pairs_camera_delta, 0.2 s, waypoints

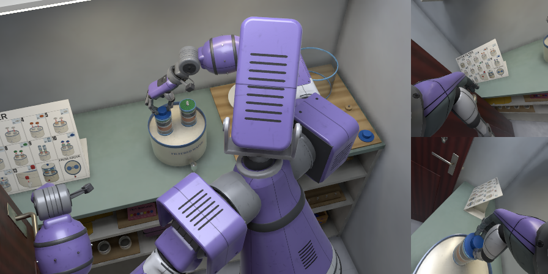R -147 -95 1457, 3 62 78, -100 7 -1, 25, tips 12 27 124, 25 67 125, 7 68 125, -10 41 59. L -385 196 1134, 3 62 78, 67 56 -48, 96, tips 15 12 123, 21 -106 124, 4 -106 125, -13 -107 122. Base. Camera 1307, -3 -63 -78

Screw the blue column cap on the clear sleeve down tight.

R: position x=+0 y=+1 z=+0 rotation rx=+0.6 ry=+12.6 rz=+15.7 grip=-16 thumb thumb_x=+6 thumb_y=+11 thumb_z=-2 index index_x=-1 index_y=-4 index_z=-1 middle middle_x=-1 middle_y=-7 middle_z=-2 ring ring_x=+0 ring_y=+1 ring_z=-3 | L: position x=+0 y=+0 z=+0 rotation rx=-0.1 ry=+0.0 rz=+0.0 | base forward=+0 left=+0 turn_left=+0.0
